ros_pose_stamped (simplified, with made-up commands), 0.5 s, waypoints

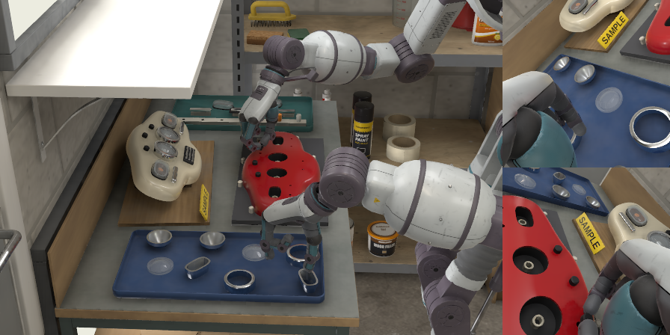R 541 -98 63, 1 1 -100, 64 77 1, 1, tips 24 41 133, 27 70 135, 8 55 81. L 457 386 68, 0 0 -100, -90 43 0, 41, tips 22 -16 153, 21 -100 155, 8 -54 93. Base. Camera 451 1592 925, 6 -88 -48, -100 -6 -1
right_pose: {position: {x: 0.5413, y: -0.0975, z: 0.0633}, orientation: {x: 0.339, y: 0.941, z: 0.005, w: 0.002}}
right_gripper: {position: 0.0007}
right_thumb: {thumb_x: 0.0241, thumb_y: 0.0411, thumb_z: 0.1328}
right_index: {index_x: 0.0273, index_y: 0.0696, index_z: 0.1349}
right_middle: {middle_x: 0.0084, middle_y: 0.0548, middle_z: 0.0808}
left_pose: {position: {x: 0.4571, y: 0.3861, z: 0.0680}, orientation: {x: -0.535, y: 0.845, z: 0.002, w: 0.001}}
left_gripper: {position: 0.0412}
left_thumb: {thumb_x: 0.0215, thumb_y: -0.0155, thumb_z: 0.1535}
left_index: {index_x: 0.0215, index_y: -0.1000, index_z: 0.1547}
left_middle: {middle_x: 0.0084, middle_y: -0.0542, middle_z: 0.0934}
base: {forward: 0.0000, left: 0.0000, turn_left: 0.000}

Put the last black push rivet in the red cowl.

right_pose: {position: {x: 0.5415, y: -0.0979, z: 0.0526}, orientation: {x: 0.339, y: 0.941, z: 0.005, w: 0.002}}
right_gripper: {position: 0.0000}
right_thumb: {thumb_x: 0.0241, thumb_y: 0.0432, thumb_z: 0.1319}
right_index: {index_x: 0.0278, index_y: 0.0677, index_z: 0.1338}
right_middle: {middle_x: 0.0084, middle_y: 0.0542, middle_z: 0.0815}
left_pose: {position: {x: 0.4566, y: 0.3860, z: 0.0684}, orientation: {x: -0.535, y: 0.845, z: 0.002, w: 0.001}}
left_gripper: {position: 0.0425}
left_thumb: {thumb_x: 0.0217, thumb_y: -0.0152, thumb_z: 0.1535}
left_index: {index_x: 0.0214, index_y: -0.1001, index_z: 0.1547}
left_middle: {middle_x: 0.0084, middle_y: -0.0542, middle_z: 0.0943}
base: {forward: 0.0001, left: 0.0003, turn_left: 0.000}
